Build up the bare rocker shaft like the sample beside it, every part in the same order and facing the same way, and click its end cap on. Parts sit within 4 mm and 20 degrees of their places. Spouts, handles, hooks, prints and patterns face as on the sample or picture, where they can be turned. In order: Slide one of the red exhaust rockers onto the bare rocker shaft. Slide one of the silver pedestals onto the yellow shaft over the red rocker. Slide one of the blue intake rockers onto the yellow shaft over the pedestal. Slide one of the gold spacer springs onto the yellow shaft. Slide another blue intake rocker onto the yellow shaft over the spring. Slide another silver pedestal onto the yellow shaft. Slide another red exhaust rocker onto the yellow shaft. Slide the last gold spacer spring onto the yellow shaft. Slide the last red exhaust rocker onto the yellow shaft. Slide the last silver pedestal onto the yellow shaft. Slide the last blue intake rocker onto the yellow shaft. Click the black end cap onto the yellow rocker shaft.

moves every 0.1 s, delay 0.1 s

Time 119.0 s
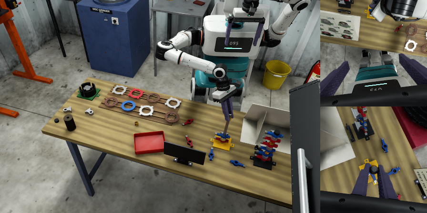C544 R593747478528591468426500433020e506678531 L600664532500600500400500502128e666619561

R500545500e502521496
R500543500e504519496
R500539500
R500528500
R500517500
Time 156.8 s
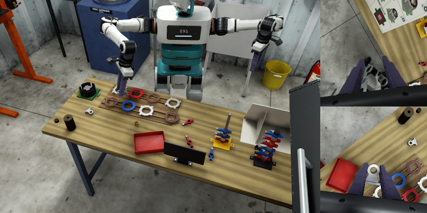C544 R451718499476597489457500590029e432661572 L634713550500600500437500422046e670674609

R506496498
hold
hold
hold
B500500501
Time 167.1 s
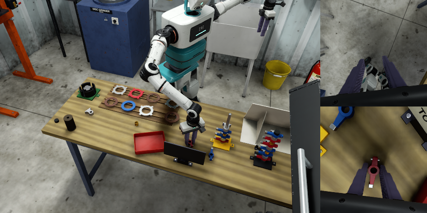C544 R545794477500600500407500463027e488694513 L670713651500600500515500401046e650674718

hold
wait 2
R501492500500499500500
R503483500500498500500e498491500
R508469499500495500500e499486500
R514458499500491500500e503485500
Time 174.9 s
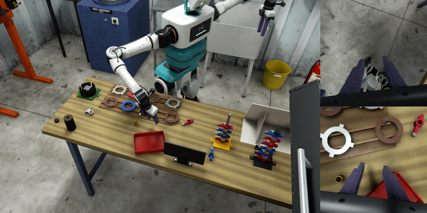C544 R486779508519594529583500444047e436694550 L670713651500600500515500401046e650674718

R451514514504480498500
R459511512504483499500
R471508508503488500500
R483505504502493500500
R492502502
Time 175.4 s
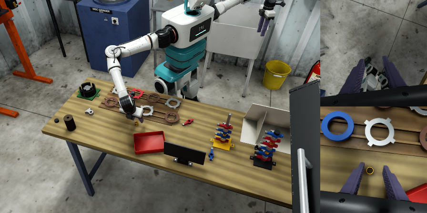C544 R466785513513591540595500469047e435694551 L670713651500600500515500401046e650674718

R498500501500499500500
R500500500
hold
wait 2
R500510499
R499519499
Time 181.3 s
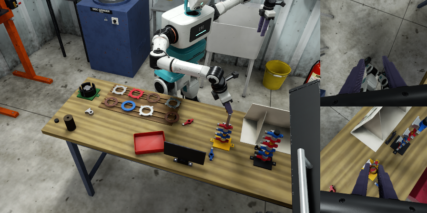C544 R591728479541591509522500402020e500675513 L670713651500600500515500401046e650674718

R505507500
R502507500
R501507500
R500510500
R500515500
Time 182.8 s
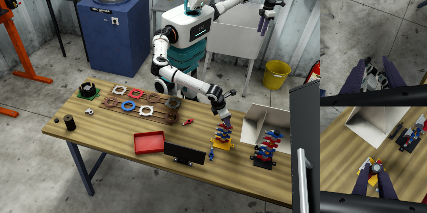C544 R593754479542590509521500402024e501684512 L670713651500600500515500401046e650674718

hold
R500500500
hold
hold
R494497499
R485494498
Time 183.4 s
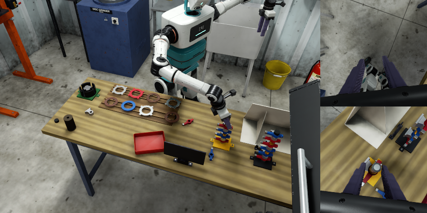C544 R592754479542590509521500402040e500684512 L670713651500600500515500401046e650674718

R471489499500499501500
R459489502499498503500
R456500515498495506500
R458514530498492509514
R464525538498490511500
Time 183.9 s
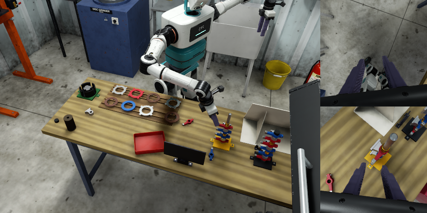C544 R569754487532594509530499405040e483683514 L670713651500600500515500401046e650674718

R470533539497489511500e484503505
R473537538497489511500e491502503
R474537537496490511500
R474538537496490511500
R475537536496490510500
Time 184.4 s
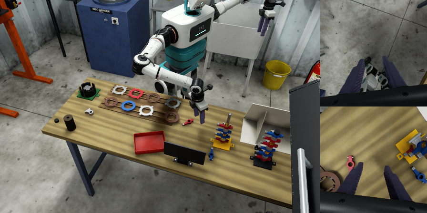C544 R555773506512599506547499412054e476686516 L670713651500600500515500401046e650674718

R478532531496491509500
R482526525496492507500
R488518517497494505500
R493511510499497503500
R497505505
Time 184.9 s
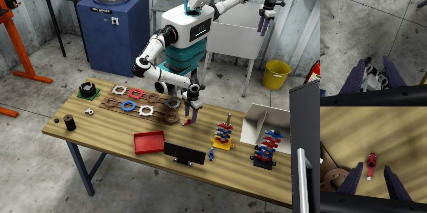C544 R546786518500600500558500419054e477689516 L670713651500600500515500401046e650674718

hold
R500499500500500500500
hold
R501501499
R501510499
R500519500
R500518500500501500500
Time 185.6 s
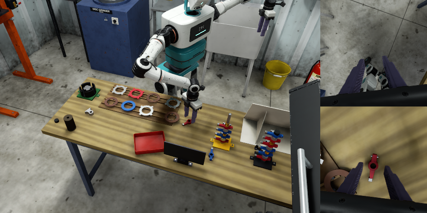C544 R547789518500600500558500419054e479690515 L670713651500600500515500401046e650674718

R500513500500501500460e505502498
R499507500500500500460e503500499
R501502500499500500460e501498499
R500501500
R500500500500500500500
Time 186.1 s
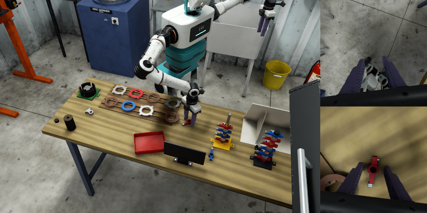C544 R547794518500600499557500418054e481690515 L670713651500600500515500401046e650674718

hold
hold
hold
R500500500500500500460
R500500500500500500472
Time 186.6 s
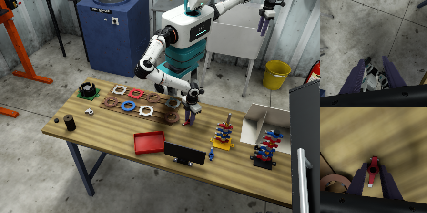C544 R546794518500600500557500418027e480690515 L670713651500600500515500401046e650674718

hold
hold
R501492499
R503482498500502500500
R509468493500506500500
R516456488500510500500
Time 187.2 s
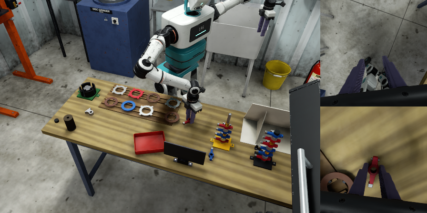C544 R548786516500600499554500416027e479688515 L670713651500600500515500401046e650674718

R525451481500515500500
R531451476500519500500
R535452474500521500500e530480494
R535453474500522500500e534479495
R535454473500522500500e535481497
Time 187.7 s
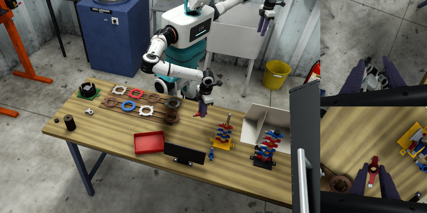C544 R565759504500600500521500402027e492679513 L670713651500600500515500401046e650674718

R535454473499522500500e536482499
R536454473499522500500e540483501
R534455474499521500500e541482504
R530461477499518500500e537484507
R524467481499515499500
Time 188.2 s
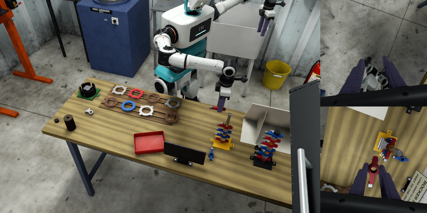C544 R584735491499600500481500402027e514669515 L670713651500600500515500401046e650674718

R517478486499511499500
R510487491499507500500
R504494496
hold
hold
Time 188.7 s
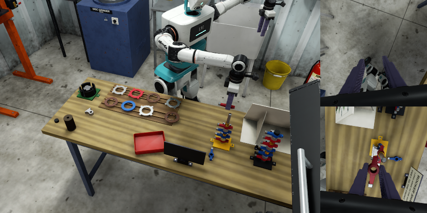C544 R589728487499600500470500405027e521667517 L670713651500600500515500401046e650674718

hold
hold
R502501494
R504502487
R504504485
R504505486500499499500
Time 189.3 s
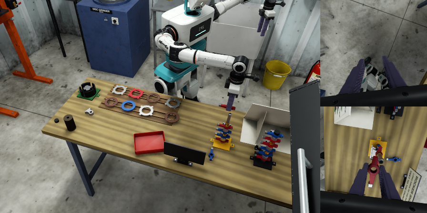C544 R591728483500600500470500405027e525668518 L670713651500600500515500401046e650674718

R503505489
R502506493500500500500
R501506497
R500507499
R500508500
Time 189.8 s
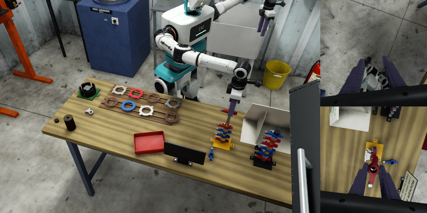C544 R592732479500600500470500405027e528671518 L670713651500600500515500401046e650674718

R500511500
R500516500
R500520500
R500524500
R500526500
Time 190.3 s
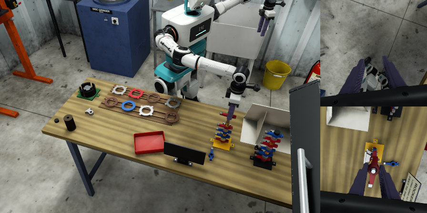C544 R592740479500600500470500405027e527675517 L670713651500600500515500401046e650674718

R500521500
R500513500
R500506500
R500504500500500500520
hold
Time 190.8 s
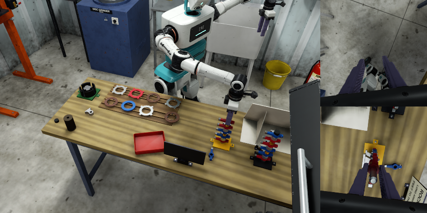C544 R592749479500600500470500405027e527678516 L670713651500600500515500401046e650674718

hold
hold
hold
hold
hold
hold
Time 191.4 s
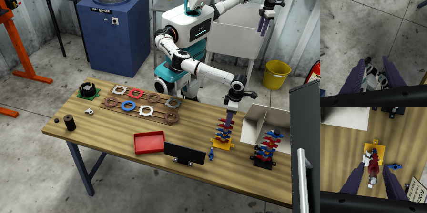C544 R592749479500600500470500405047e527678516 L670713651500600500515500401046e650674718

R500492500
R499482500
R499467500
R494457502
R478461507500501500500
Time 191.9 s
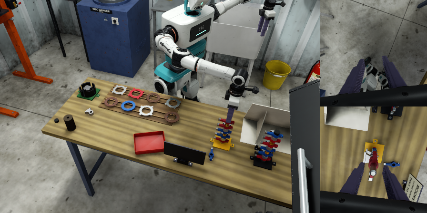C544 R591736479500600500470500405047e526673517 L670713651500600500515500401046e650674718

R460475511500502500500e452483494
R448494514501503500500
R443510516501503500500
R441518517501503501500
R441519518501503501500
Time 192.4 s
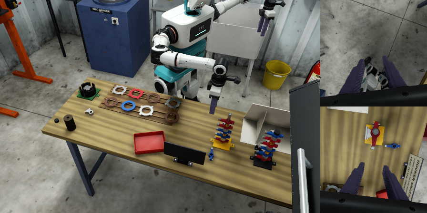C544 R564733486501600500466500406047e493671514 L670713651500600500515500401046e650674718

R441519518501503500500
R442518517501503500500
R442518517501503501500
R442519518501503501509
R442518518501503501500
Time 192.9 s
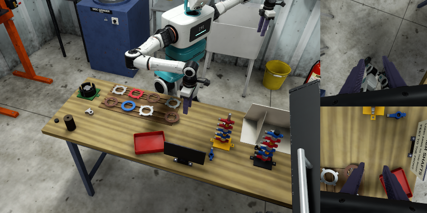C544 R528744496501600500460500408047e462683524 L670713651500600500515500401046e650674718

R442518517501503501500
R442518517501503501500e459530540
R442518517500503501500e464534544
R443518517500503501500
R443518517501503501500e472519550
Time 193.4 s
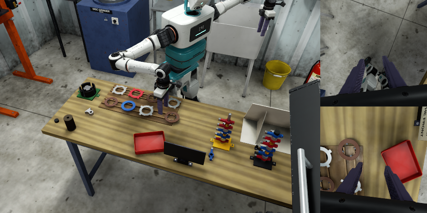C544 R499753504501600500455500411056e439701547 L670713651500600500515500401046e650674718

R442517517501503501500e474503552
R442517516500503501500
R442517516500503501500
R443517517500503500500
R443517517500503500500e492494547
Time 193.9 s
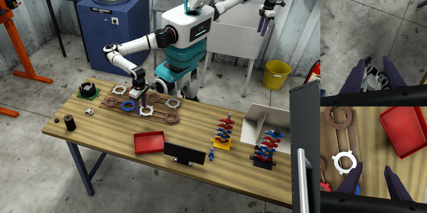C544 R464764513501600500450501414056e428703576 L670713651500600500515500401046e650674718

R442517517500504501500e495492542
R443517516500504501500e499499535
R443517516500503501500e501502531
R443517517500503501500e502501526
R443518517500503500500e501493520
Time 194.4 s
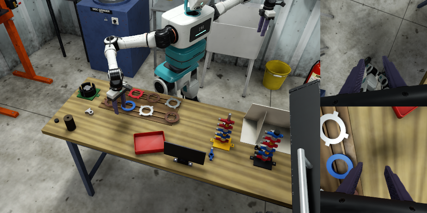C544 R432773522501600500444501417056e427702595 L670713651500600500515500401046e650674718

R443518517500503500500e499478513
R443517517500503501500e498473506
R443517517500503501500e498476499
R445516515500502501500e498478492
R452513513500502501500e499483488
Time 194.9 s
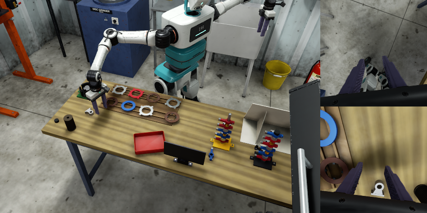C544 R404782530501600501440501420056e426690597 L670713651500600500515500401046e650674718

R461511511500502501500e499490487
R473508508e499496489
R483505505500501501500e500498494
R493502502e500498497
R498500500
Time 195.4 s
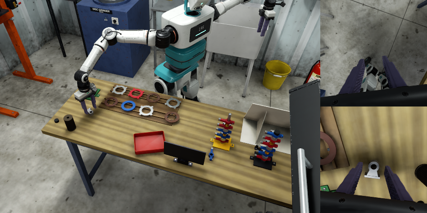C544 R390786533500600501439501421056e425688592 L670713651500600500515500401046e650674718

R500500500
hold
R500502500
R500510500499500500500
R501518500
R501518500
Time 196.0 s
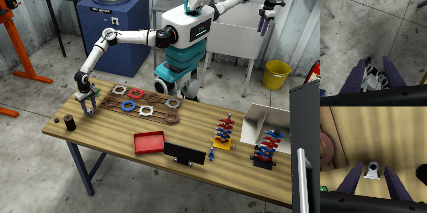C544 R390790533500600500438500421056e425690591 L670713651500600500515500401046e650674718

R500513499500499500460
R500507500500499500460
R500503500500500500460
R500500500500500500460
R500500500500500500471
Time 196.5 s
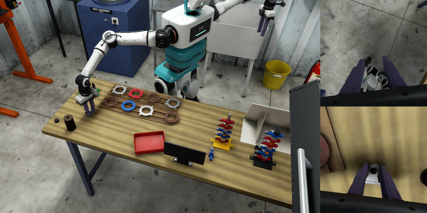C544 R390794533500600500439500421029e425692590 L670713651500600500515500401046e650674718

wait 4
R502492499
R506483498500501500500
R518473495500504500500e501468502
R533467491500506500500e504451498
R548471488500508500500e505458499
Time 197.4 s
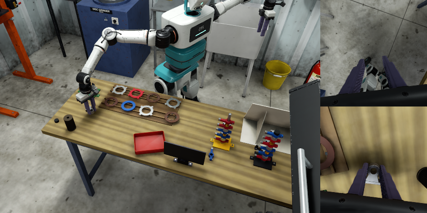C544 R396785531500600500436499423029e426678591 L670713651500600500515500401046e650674718

R557478485500510499500e505472498
R559481483500511499500e505477495
R561483483500511499500
R562483483500511499500
R561483483500511499500
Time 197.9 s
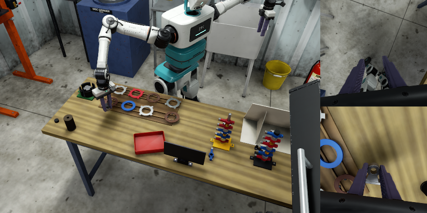C544 R428773524499600500422499437029e429664586 L670713651500600500515500401046e650674718

R561483483500511499500e505490481
R561483483500511499500e504495479
R561483483500512499500e505496474
R561483483500512499500e505499470
R561483483500511500500e505504467
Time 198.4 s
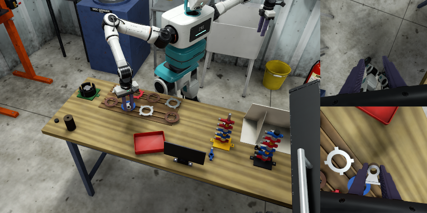C544 R462763515500600500411500455029e433660573 L670713651500600500515500401046e650674718

R560483483500511500500e507510462
R560483483500511499500
R561483484500511499500
R561483484499511499500
R561483483499511499500
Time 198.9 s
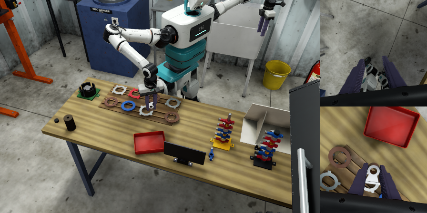C544 R495754507499600500404499474029e440669549 L670713651500600500515500401046e650674718

R561483482500512499500
R561483483500512500500
R561483483500511500500e552562449
R561483483500511500500
R562483484499511500500e568528464
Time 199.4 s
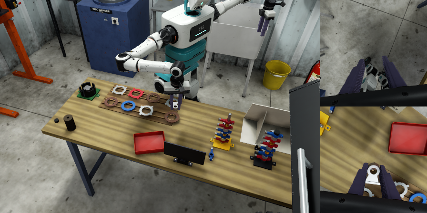C544 R529744498500600500400500495029e465698522 L670713651500600500515500401046e650674718

R562484485499510500500e564503472
R562483484499510499500e558487479
R562483484499511499500e558476484
R561483484499511499500e556469490 Le500500500
R559484484499510499500e554465497
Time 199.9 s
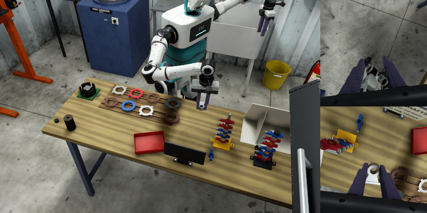C544 R563735490499600500401499516029e500691512 L670713651500600500515500401046e650674718

R552486485499509499500e549466502
R543488487499507499500
R530492491499505499500
R518497495500503499500
R508499497
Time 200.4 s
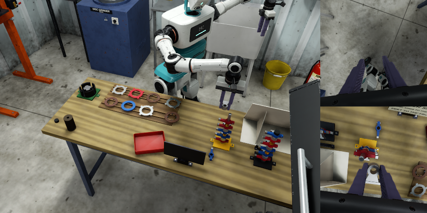C544 R587728484499600500405499531029e522680514 L670713651500600500515500401046e650674718

hold
hold
hold
hold
R503502495
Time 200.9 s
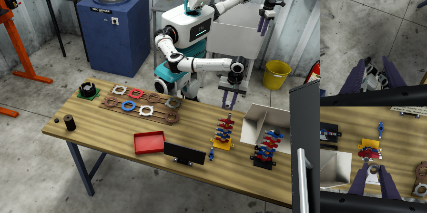C544 R588728484500600500405500530029e522680515 L670713651500600500515500401046e650674718

R507503491
R509504490
R508504491499501499500
R505505493
R503506495
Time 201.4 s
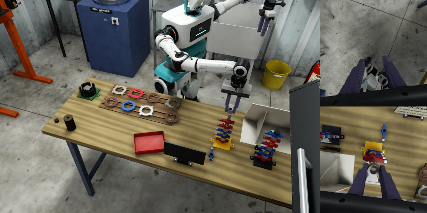C544 R591730479500600500405500531029e528680516 L670713651500600500515500401046e650674718

R502507498
R501507500
R500509500
R500513500
R500520500
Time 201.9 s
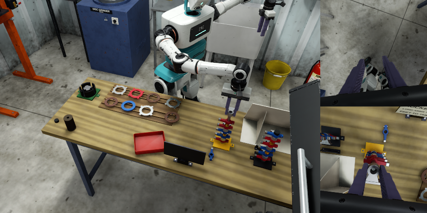C544 R592735479500600500405500531029e528683516 L670713651500600500515500401046e650674718

R500523500
R499520500
R500514500
R500508501
R500505500500500500520
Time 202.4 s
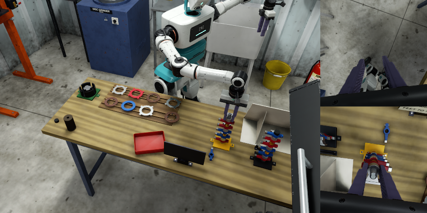C544 R592745479500600500405500531029e526687515 L670713651500600500515500401046e650674718

hold
hold
hold
hold
hold
R500492500
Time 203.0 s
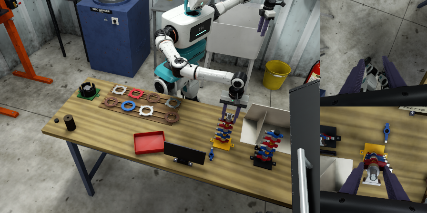C544 R592745479500600500405500531049e526688515 L670713651500600500515500401046e650674718

R500483499
R498469498
R493462495500499500500
R482482486500498500500
R473512478500497500489
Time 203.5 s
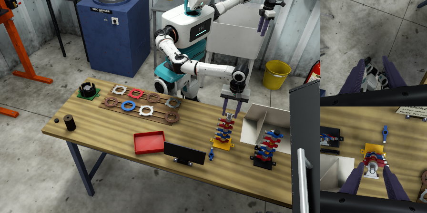C544 R590732477501600499405501530049e526681515 L670713651500600500515500401046e650674718

R475538479501497501500
R484552486500497501500
R489558491500497500500
R490558492500497500500
R490558491500497500500
